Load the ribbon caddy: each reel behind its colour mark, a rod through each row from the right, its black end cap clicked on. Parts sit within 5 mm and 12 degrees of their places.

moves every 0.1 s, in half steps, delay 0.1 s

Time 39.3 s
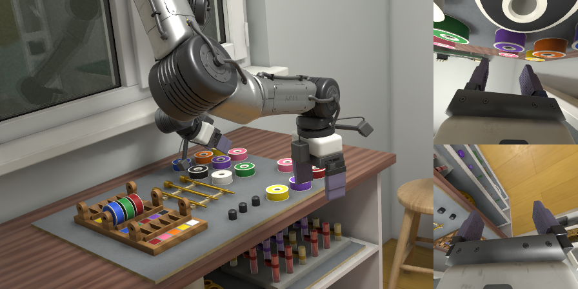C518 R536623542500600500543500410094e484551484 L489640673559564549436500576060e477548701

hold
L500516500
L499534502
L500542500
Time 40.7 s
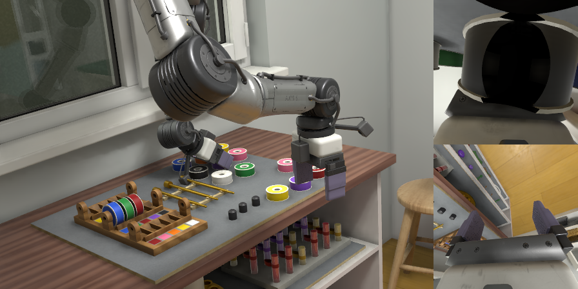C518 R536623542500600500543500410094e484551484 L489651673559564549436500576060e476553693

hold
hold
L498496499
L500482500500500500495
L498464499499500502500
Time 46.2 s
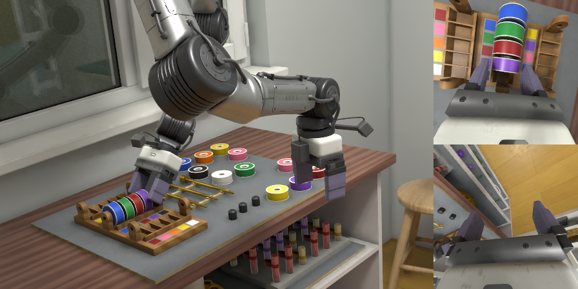C518 R536623542500600500543500410094e484551484 L444641598454577455430500571060e488560681

L530462538520500479500
L534478544524500474500
L533490546527498473500
L530496547528498472500
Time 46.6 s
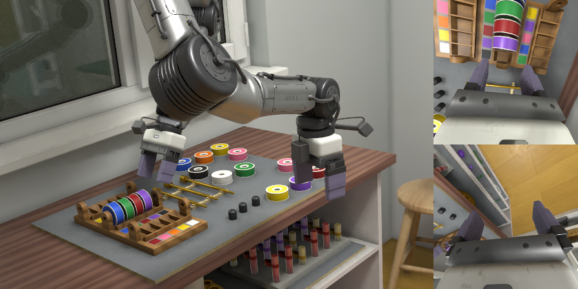C518 R536623542500600500543500410094e484551484 L450634606467589468430500571060e483555690

L529498549528500472500
L527498552528500472500
L527500552528500472500
L523500552528500472500
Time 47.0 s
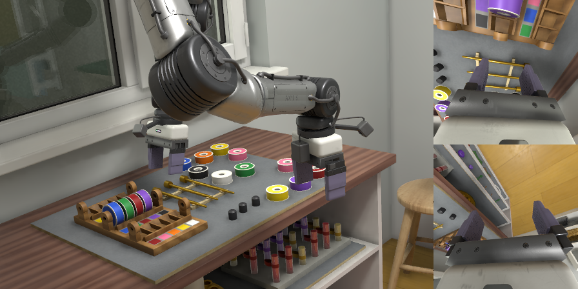C518 R536623542500600500543500410094e484551484 L456633617487598487429500571060e478553694

L524502550526500471500
L523502552526500471500
L522502554527500473500
L521500551527500473500
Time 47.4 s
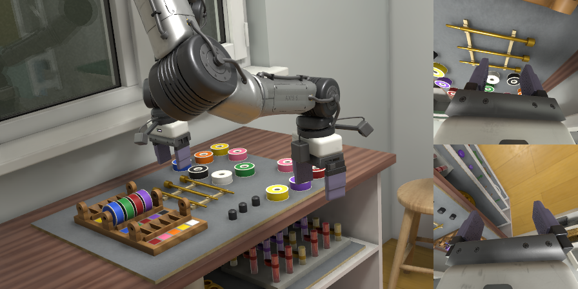C518 R536623542500600500543500410094e484551484 L461634628508599507429500571060e474551696

L521500551528500472500
L521500551528500472500
L523500552528500472500
L523500552528500472500
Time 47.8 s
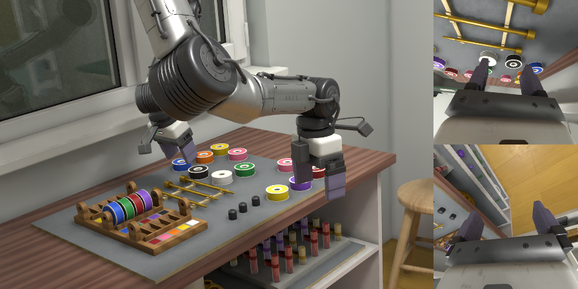C518 R536623542500600500543500410094e484551484 L466634639527592527429500571060e471551696

L520500553527500473500
L520498553527500473500
L521500551527500473500
L521504547524500474500
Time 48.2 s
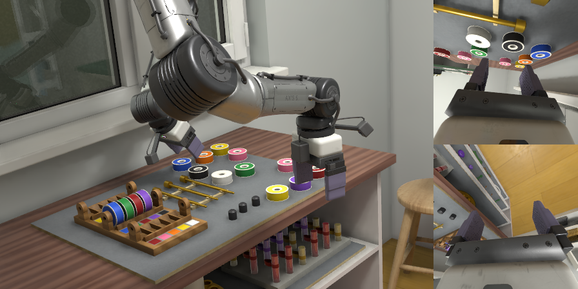C518 R536623542500600500543500410094e484551484 L470633651544578545429500571060e469551695

L517514538520500479500
L510528528514500487500
L506532514508500493500
L503526504
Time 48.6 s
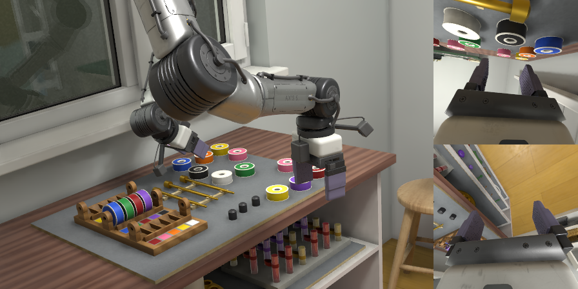C518 R536623542500600500543500410094e484551484 L473638658554565554429500571060e467552691

L500516500
hold
hold
hold
L500516500
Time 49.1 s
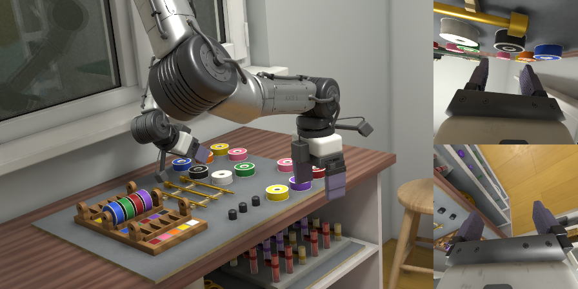C518 R536623542500600500543500410094e484551484 L473640658554564554429500571060e467554689

L498534499
L498542499
L498540499
L500530500
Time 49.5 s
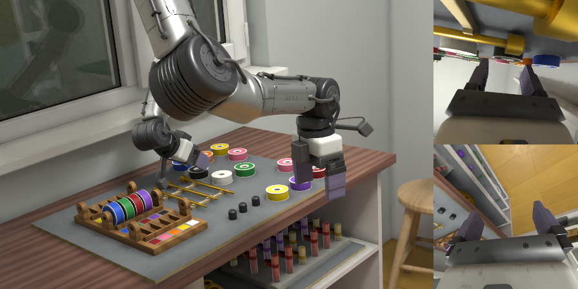C518 R536623542500600500543500410094e484551484 L473646658554564554429500571060e467556684

L500520500
hold
L500502500
hold
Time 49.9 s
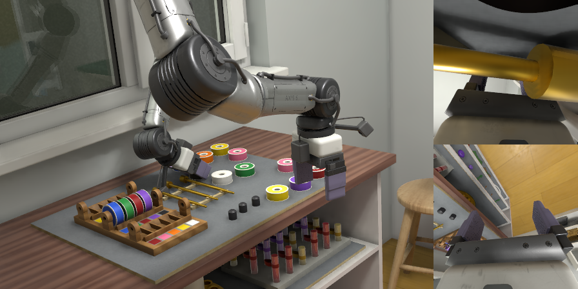C518 R536623542500600500543500410094e484551484 L473651658554564554429500571060e466558681

L500500500500500500488
L500500500
hold
hold
hold
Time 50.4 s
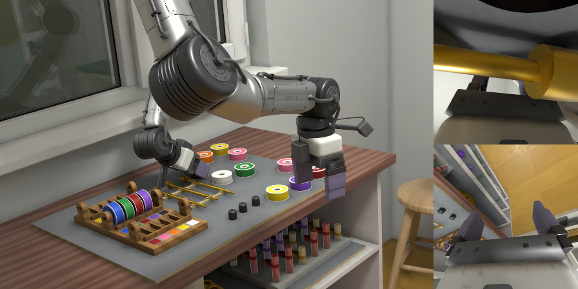C518 R536623542500600500543500410094e484551484 L473651658554564554429500571053e466558681

hold
L500496500
L500482500500500500495
L498464499499500502500
L495446488494500508500e510480546
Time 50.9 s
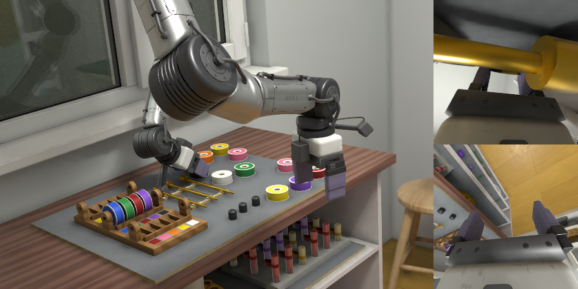C518 R536623542500600500543500410094e484551484 L473649658554564554429500571052e466557682

L489438477486500513500
L485454463481500520500
L478474455477500524500
L476488450473500527500
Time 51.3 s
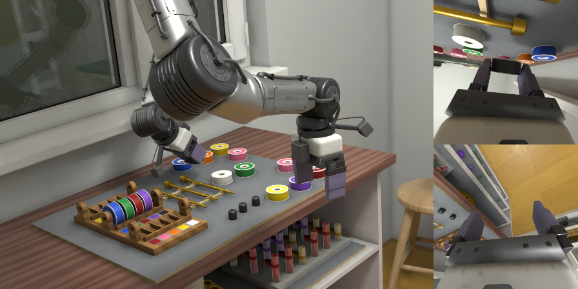C518 R536623542500600500543500410094e484551484 L471638653547574548429500571052e468553691

L478494451473500527500
L480496452473500527500
L478496451472500528500
L478494451472500528500
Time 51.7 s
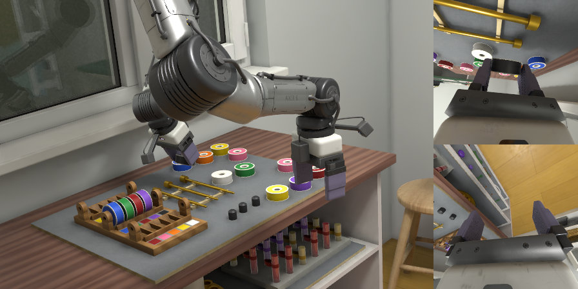C518 R536623542500600500543500410094e484551484 L467636643532589532429500571052e469551695

L479494453473500527500
L477492452473500527500
L477492452473500527500
L477492452472500528500
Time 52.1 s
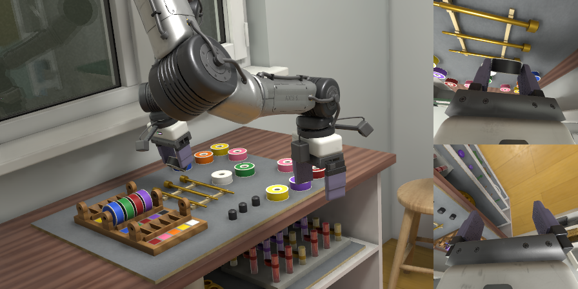C518 R536623542500600500543500410094e484551484 L462635632513598512429500571052e472550696

L479492453474500529500
L477490452475502528500
L478490451473500527500e526506498
L478492451473500527500
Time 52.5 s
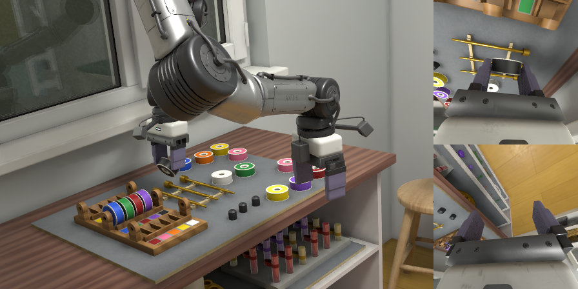C518 R536623542500600500543500410094e484551484 L457633622492599493430500571052e475551697

L479494453472500528500
L477494452472500528500
L479496453475500528500
L480498456476500526500
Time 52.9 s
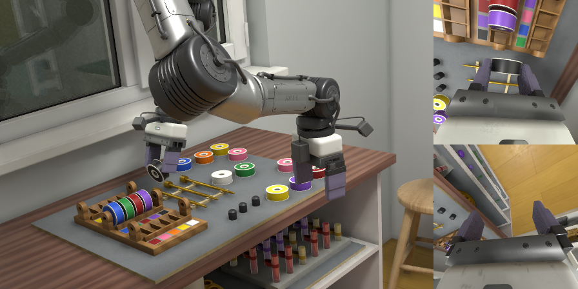C518 R536623542500600500543500410094e484551484 L452632611473592473429500571052e481552695

L482502461477500524500
L483504471481500520500
L490504479486500513500
L493504487491500509500
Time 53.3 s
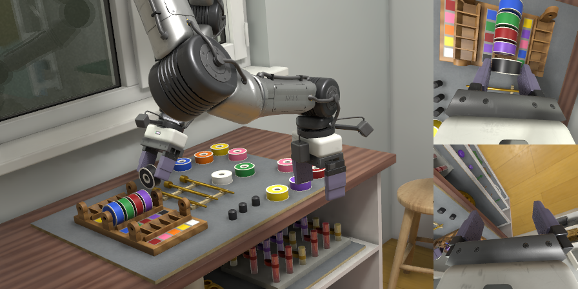C518 R536623542500600500543500410094e484551484 L449632603458581458429500571052e487555691

L496504494
L499502497498500504500
hold
L500500500500500500500
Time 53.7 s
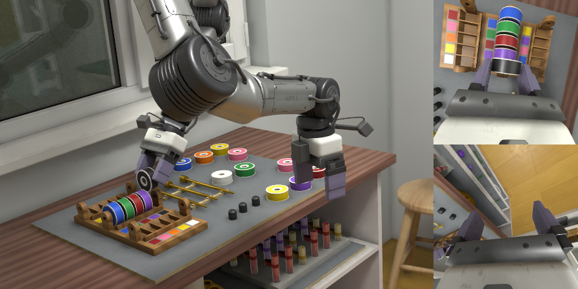C518 R536623542500600500543500410094e484551484 L448633601454577455429500571052e489556690

hold
hold
L503514499
L503528499
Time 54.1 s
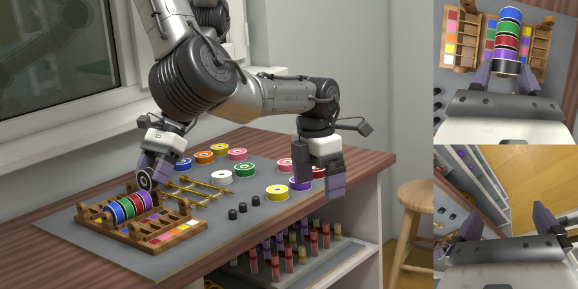C518 R536623542500600500543500410094e484551484 L447633601454577455429500571052e489556690

L502536501
L501536503
L501530503
L500522500
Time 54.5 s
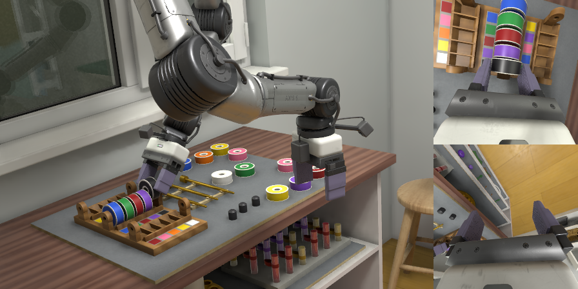C518 R536623542500600500543500410094e484551484 L448640601454577455429500571052e491558686

L500518500
L500516500
hold
L500502500
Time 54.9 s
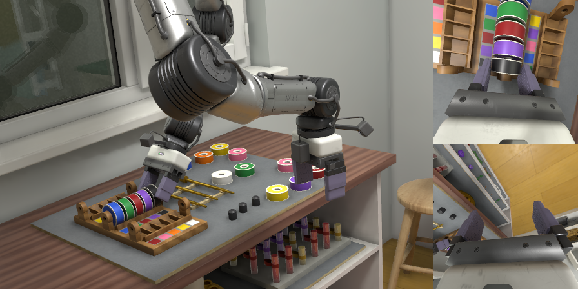C518 R536623542500600500543500410094e484551484 L448644601455577455429500571052e491559683

hold
hold
L500500500500500500510
L500500500500500500508
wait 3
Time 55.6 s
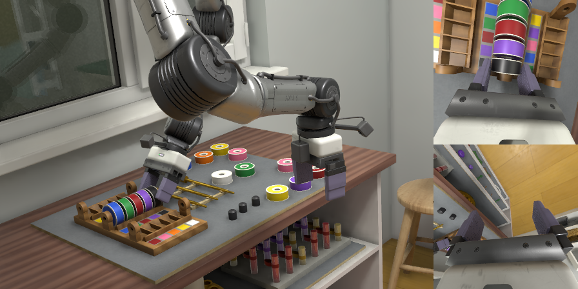C518 R536623542500600500543500410094e484551484 L448644601455577455429500571052e491559683

hold
L502490501
L506472505
L519458516505500496500
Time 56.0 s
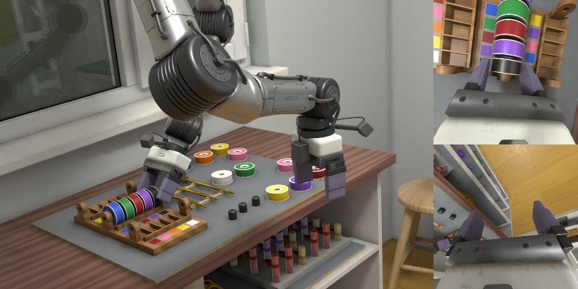C518 R536623542500600500543500410094e484551484 L448644601455577455429500571060e491559684

L537450528510500489500
L557456534518500482500
L574474536523500476500
L584490534526500471500
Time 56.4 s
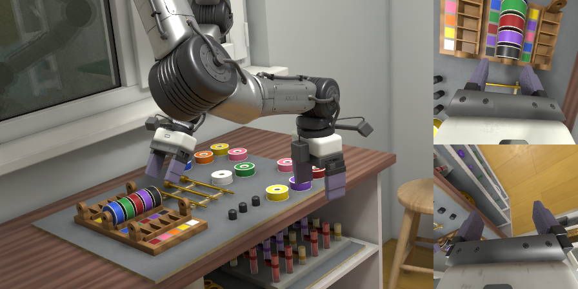C518 R536623542500600500543500410094e484551484 L455634607460583461429500571060e491554693

L589498532528500472500
L589502532528500472500
L593504529528500472500
L588506529528500472500
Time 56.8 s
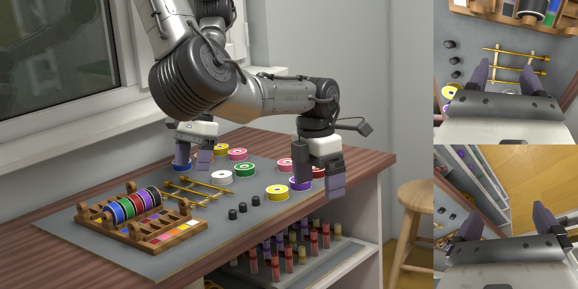C518 R536623542500600500543500410094e484551484 L471632613476594477429500571060e494552696

L587506529528500472500
L585504528528500472500
L585502528528500472500
L587502529528500472500
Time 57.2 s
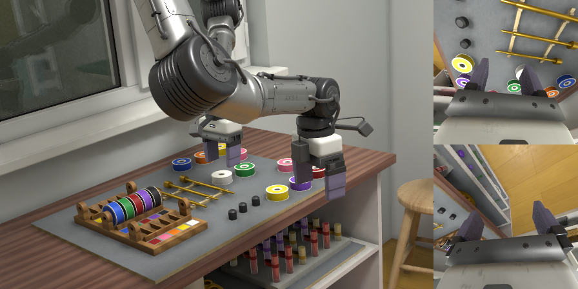C518 R536623542500600500543500410094e484551484 L493633621499600499429500571060e498552695

L586502530528500472500
L586500530528500472500
L584500529528500472500
L585500528526500471500
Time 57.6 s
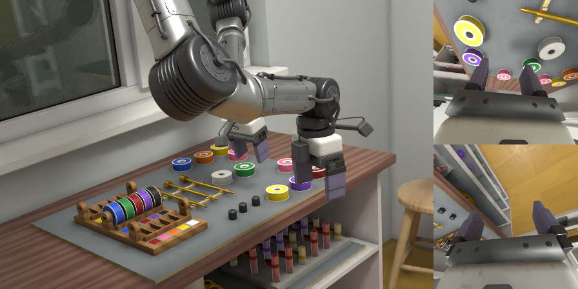C518 R536623542500600500543500410094e484551484 L511634627519596520429500571060e503553691

L587500529528500472500
L588498529528500472500
L589498528528500472500
L585500528527500473500
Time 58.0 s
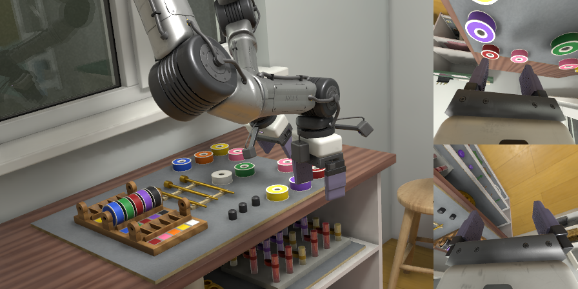C518 R536623542500600500543500410094e484551484 L530634634538584539429500571060e508555687

L581502526524500474500
L565512522520502479500
L542528515512502486500
L518534505505500494500
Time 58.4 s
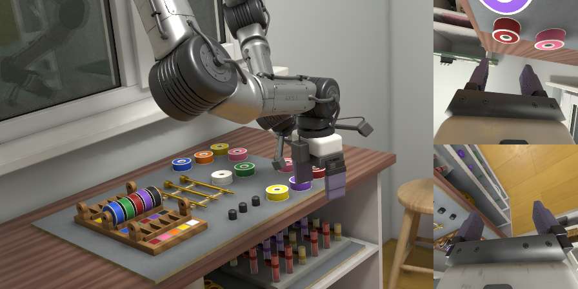C518 R536623542500600500543500410094e484551484 L545634639551569551429500571060e513556681

L504528500
L500516500
L499506502
hold
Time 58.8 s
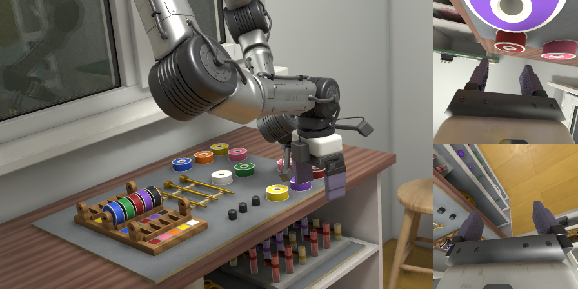C518 R536623542500600500543500410094e484551484 L549640640554564554429500571060e513558677

hold
L499516502
L498534504
L497542501
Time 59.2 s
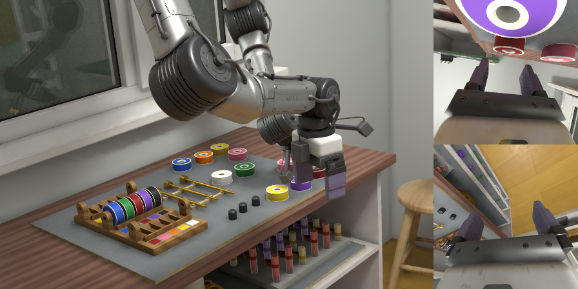C518 R536623542500600500543500410094e484551484 L549643641554564554429500571060e513558676

L498540499
L500530500
L501520498
hold
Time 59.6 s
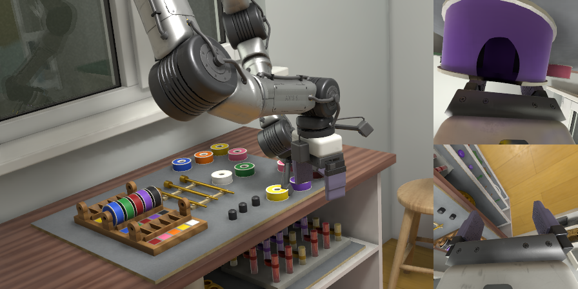C518 R536623542500600500543500410094e484551484 L549650641554564554429500571060e512560670

L500502500
hold
L499500502500500500488
hold
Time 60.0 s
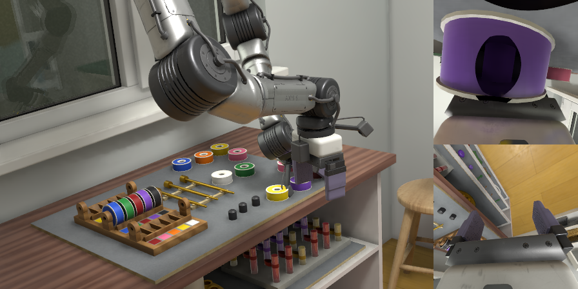C518 R536623542500600500543500410094e484551484 L549651641554564554429500571060e512561669

hold
hold
hold
hold
L500490500500500500494
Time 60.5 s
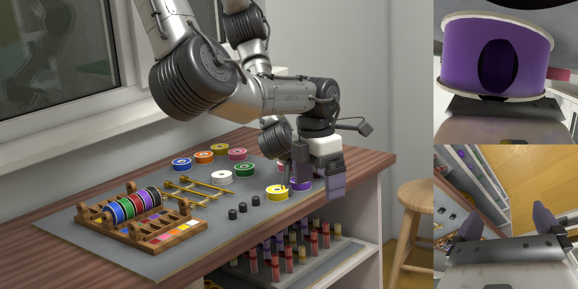C518 R536623542500600500543500410094e484551484 L549651641554564554429500571053e512561669

L500474500
L494454495499500502500
L481438488495500506500
L460442473487500512500e501484543
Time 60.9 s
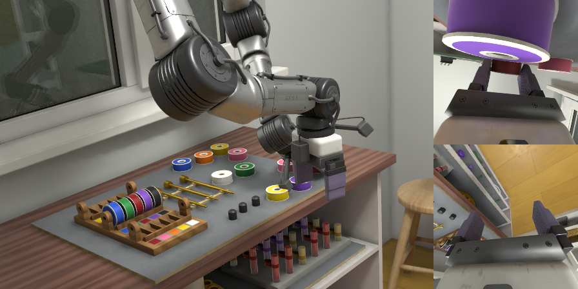C518 R536623542500600500543500410094e484551484 L548646640554565554429500571053e512559674

L434464457481500520500
L416484446476500526500
L410494443475500528500
L414494445475500528500
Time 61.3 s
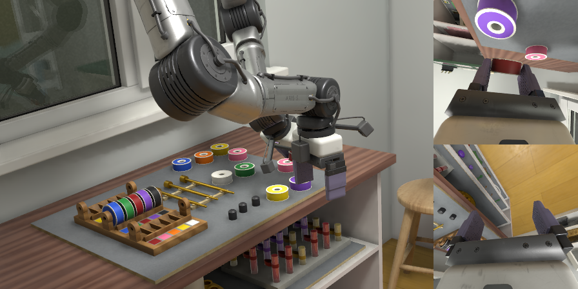C518 R536623542500600500543500410094e484551484 L536637632544578544430500571053e510557680

L416494444473500527500
L416494446473500527500
L416492446475500528500
L416492446475500528500
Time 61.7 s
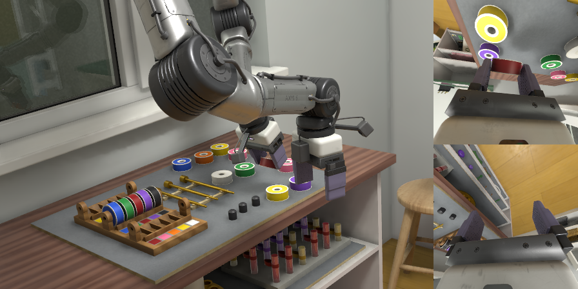C518 R536623542500600500543500410094e484551484 L520636621530591529430500571053e503559681

L416492444473500527500
L414492445473500527500
L414490445475500528500
L416490446475500528500
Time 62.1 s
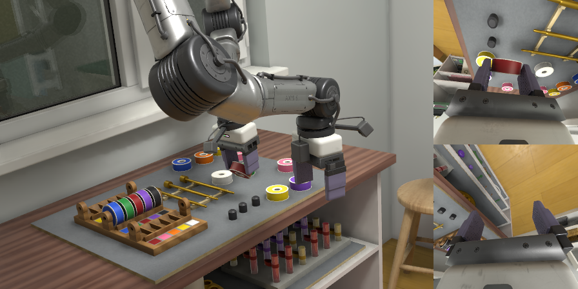C518 R536623542500600500543500410094e484551484 L499634608509599508430500571053e497560680

L415488443473500527500
L413490442473500527500
L414492440475500528500
L415496438475500528500
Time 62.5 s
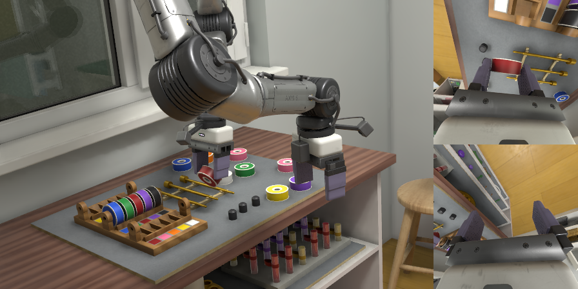C518 R536623542500600500543500410094e484551484 L481632595489599489430500571053e491561678

L417498438473500527500
L417502438473500527500
L421506435475500528500
L425510435476500526500
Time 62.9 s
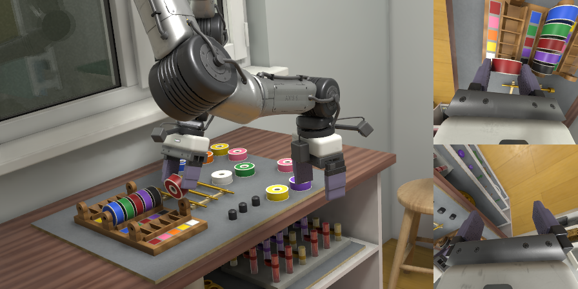C518 R536623542500600500543500410094e484551484 L463631582470591470430500571053e485563672

L434514439477500522500
L448520453482500518500
L463526467490500511500
L479526480495500504500
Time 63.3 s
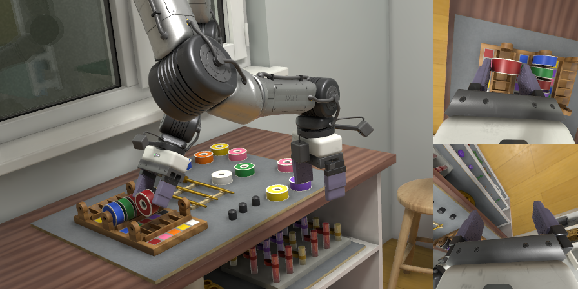C518 R536623542500600500543500410094e484551484 L449634569456579456430500571053e482566663

L489520490
L497512496
L500506500
L500502500
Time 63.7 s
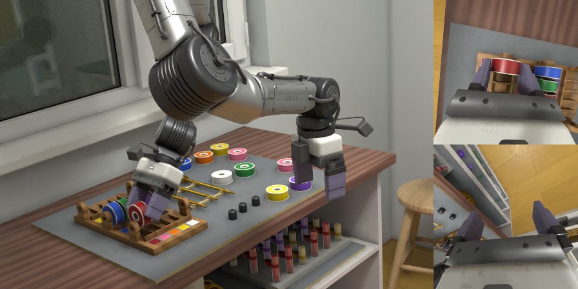C518 R536623542500600500543500410094e484551484 L446639566455577455429500571053e481566658

hold
hold
L498508499499500502500
L498518499
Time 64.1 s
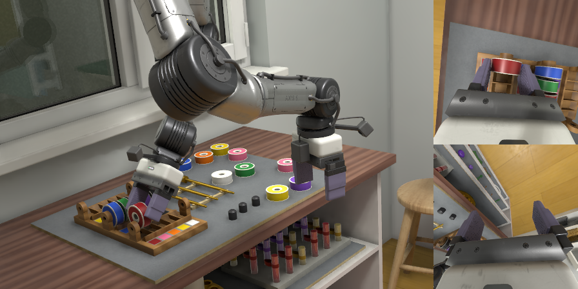C518 R536623542500600500543500410094e484551484 L446639566455577455430500571053e481566658

L500520500
L500516500
L500514500
L501512498
